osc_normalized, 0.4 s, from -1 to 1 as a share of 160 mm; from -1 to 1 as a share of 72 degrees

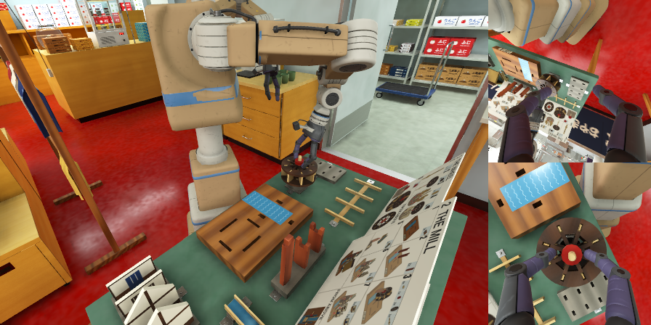R 298 -185 124, -33 0 -94, 1 100 0, 45, tips 0 -30 146, 0 31 147. L 308 122 262, -5 -47 -88, 70 62 -37, 66, tips 0 46 146, 0 -37 147. Base. Camera -70 -834 597, 20 81 -55, 96 -27 -4

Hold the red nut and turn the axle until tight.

[-0.004, 0.008, 0.065, 0.000, -0.174, 0.001, 0.28, 0.000, 0.006, 0.001, 0.000, -0.007, 0.000, -0.044, -0.579, -0.272, -0.260, -0.209, -0.255, 0.23, 0.000, -0.033, -0.006, 0.000, 0.040, -0.012, 0.000, 0.000, 0.000]
